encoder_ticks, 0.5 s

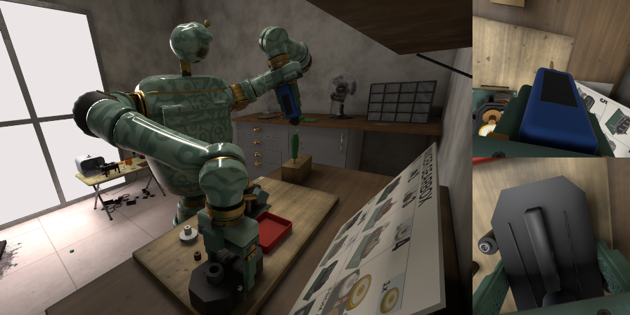R joints 103 24 -118 62 131 -84 136, 609 -220 52, -1 -1 -100, 98 21 -1, 83. L joints 132 44 -93 119 143 -117 35, 433 180 320, 30 6 -95, 93 19 30, 42. Torso joints 310. Base. Camera 893 -401 390, -76 57 -31, 62 79 -6
3225,2320,702,2750,3542,1098,3591,83,3551,2545,987,3397,3671,718,2444,42,310,0,0,2048

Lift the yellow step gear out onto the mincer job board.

3232,2322,703,2755,3546,1092,3596,104,3552,2545,987,3397,3673,717,2444,32,310,0,0,2048
